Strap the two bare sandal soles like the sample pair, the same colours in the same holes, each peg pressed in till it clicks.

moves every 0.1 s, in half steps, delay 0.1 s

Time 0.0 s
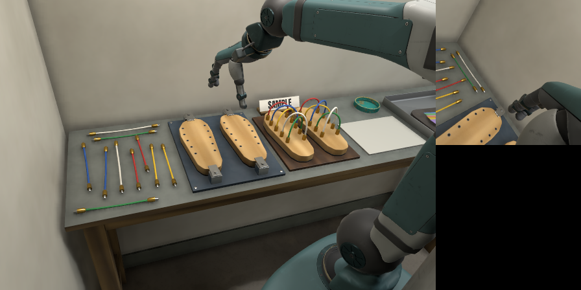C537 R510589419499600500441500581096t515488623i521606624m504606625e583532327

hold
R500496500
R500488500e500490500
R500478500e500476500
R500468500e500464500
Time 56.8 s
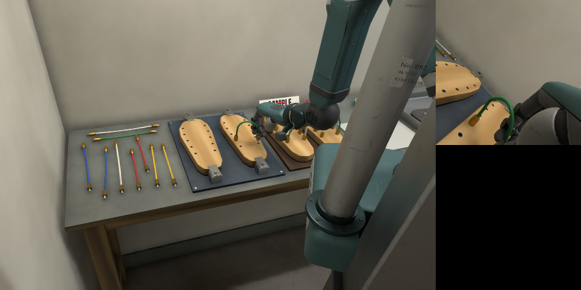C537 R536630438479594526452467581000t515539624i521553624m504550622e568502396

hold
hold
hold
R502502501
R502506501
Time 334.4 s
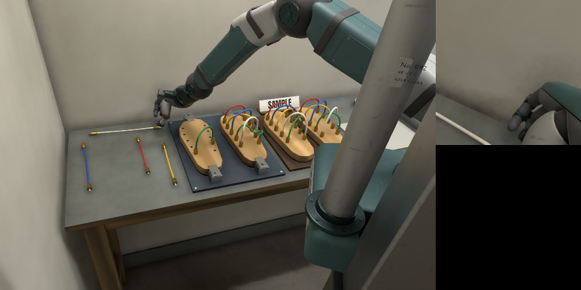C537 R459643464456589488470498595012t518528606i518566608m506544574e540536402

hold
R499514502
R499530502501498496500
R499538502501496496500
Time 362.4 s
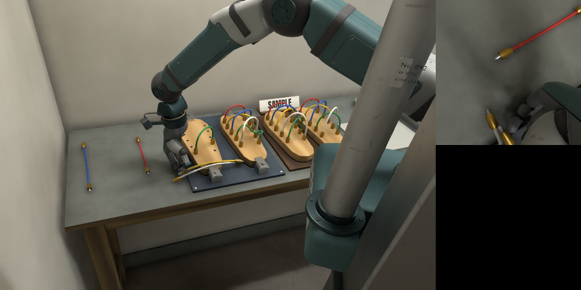C537 R487645407548567443466574558012t518528607i518564608m507544566e533531388

R499492502m499500506
R495480507
R495462509m500500503
R496446505
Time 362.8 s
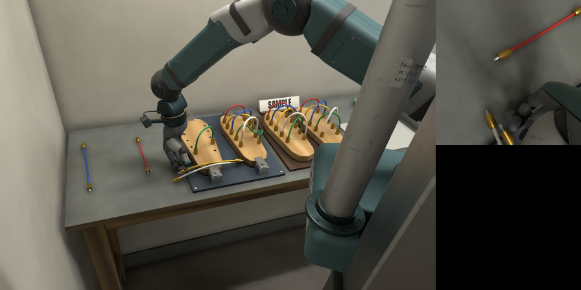C537 R486643408548566443466574558012t517528607i518566608m506544573e533530388

R501430498
R507420492
R507438492
R504472495
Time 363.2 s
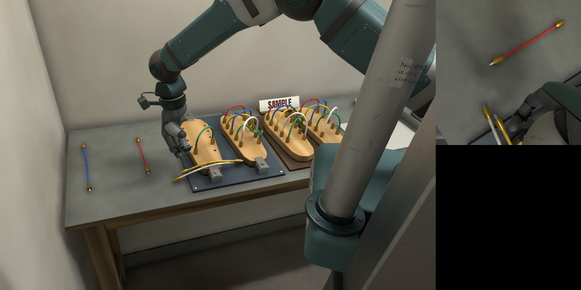C537 R486629408548567443466574558012t517528607i518566608m506544574e537522386

hold
hold
R502500501
Rt500499502i499502503m500500502
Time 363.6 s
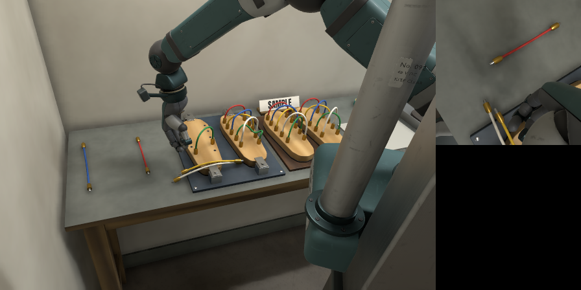C537 R487626407548567443466574558012t517528607i518566608m506544574e538519385

Rt501491511i499512513m500500515
Rt500477517i499526517m498515537
Rt499467514i502531512m498547547
Rt498470506i505525504m498560535
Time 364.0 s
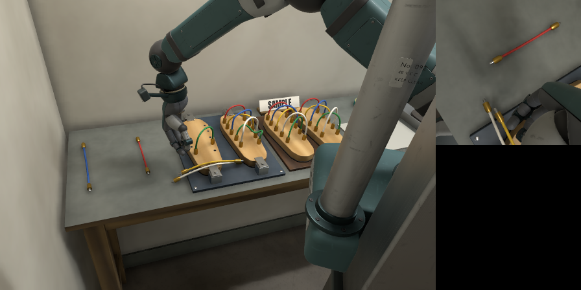C537 R487626407548567443466574558028t518519617i516579621m506544591e538519385

Rm500543514
Rt499491499i503507499m500525501
hold
hold
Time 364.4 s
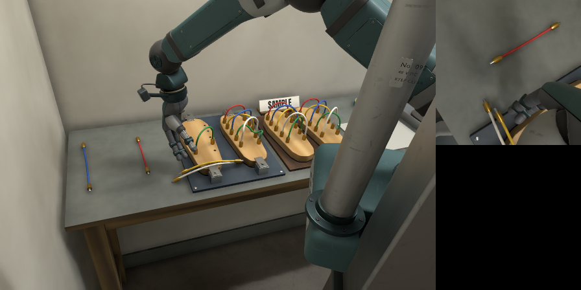C537 R487626407548567443466574558096t516489623i521604625m504601625e538519385

R504500500508502514500t499513501i500492501m500490500
R508502501516506525500t499516501i500488501m500488500
R513500501520508531500t500515501i500488501m500488500
R513502501519508533500t500512500i500493499m500488500
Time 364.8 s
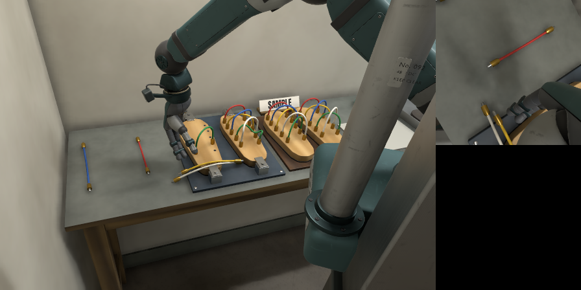C537 R487627408541573446461568562085t515498624i521598627m504598625e541515384

R513502501519508533500t500513500i500492499m500488500
R513502501518508531500t500513500i500490500m500488500
R513502501518506531500t500511500i500489500m500488500
R513504501518506532500t500510500i500489500m500488500
